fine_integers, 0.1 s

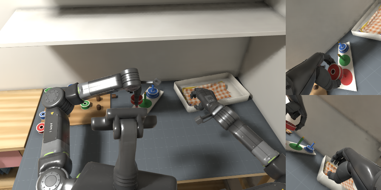R 626 -198 106, 54 30 -79, 69 38 61, 30, tips 15 24 124, 21 69 125, 4 69 125, -13 70 122, -28 72 109. L 588 69 113, 0 0 -100, -99 -15 0, 50, tips 15 -13 125, 24 -78 126, 6 -79 126, -10 -42 56, -22 -42 51. Base. Camera -198 -105 855, 73 14 -67, 19 -98 1
62638,-19769,10648,13758,23197,7987,3038,1504,2409,12416,2125,6948,12543,390,6948,12490,-1252,7024,12202,-2789,7159,10938,58813,6861,11294,23817,-20465,23,5005,1546,-1322,12457,2382,-7792,12553,633,-7861,12558,-1014,-4245,5623,-2182,-4186,5109,0,0,0

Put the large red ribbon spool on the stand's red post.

62636,-19760,10650,13751,23197,7969,3024,1501,2419,12416,2126,7013,12541,387,6954,12465,-1256,7036,12203,-2780,7165,10935,58852,6860,10628,23791,-20495,20,3511,1636,-3161,12167,2279,-6858,12438,628,-6906,12359,-1059,-4195,5672,-2118,-4100,5176,-1,-1,3
